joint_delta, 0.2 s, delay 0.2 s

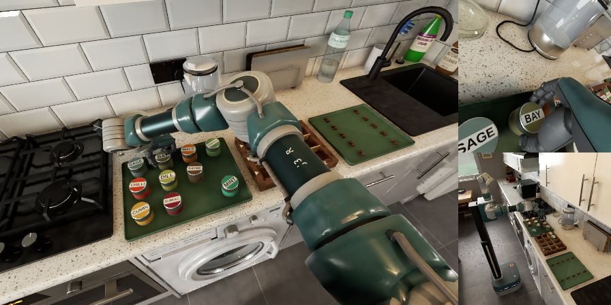R joints 90 3 -113 69 -117 84 -61, 635 26 965, 0 0 -100, 69 -72 0, 53, tips 15 12 124, 24 81 125, 6 81 125, -10 40 66, -21 39 60. Torso joints 788. Base. Head -20 49. Camera 129 -28 1507, 62 -23 -75, -34 -94 0

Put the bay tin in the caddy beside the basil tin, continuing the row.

R500500500501500500500479t500508500i500495500m500495500r500500500l500500499 B500500500
